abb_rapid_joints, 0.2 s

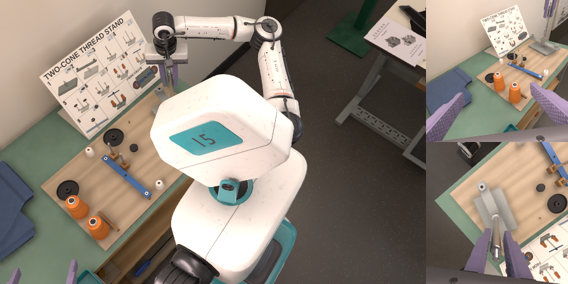R joints 103 54 -91 93 -82 98 -85, 486 -304 252, 1 0 -100, 82 58 1, 25. L joints -14 52 57 119 -71 94 -33, 367 375 317, 56 -63 -54, -75 -67 1, 128. Torso joints 394. Base. Camera -78 318 1334, 25 -41 -88, -84 -54 1
T_ROB_R: MoveAbsJ [102.5,53.9,-90.7,93.4,-82.3,98.4,-85.2], vmax, fine, tool0;
T_ROB_R: g_MoveTo 25.4;
T_ROB_L: MoveAbsJ [-13.9,51.6,57.2,118.8,-71.0,94.3,-33.5], vmax, fine, tool0;
T_ROB_L: g_MoveTo 128.0;
Set_torso [394.5];
Set_base [0.0,0.0,0.0];

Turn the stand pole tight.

T_ROB_R: MoveAbsJ [101.3,53.6,-89.0,92.8,-82.8,99.6,-112.2], vmax, fine, tool0;
Set_base [0.2,0.1,0.0];
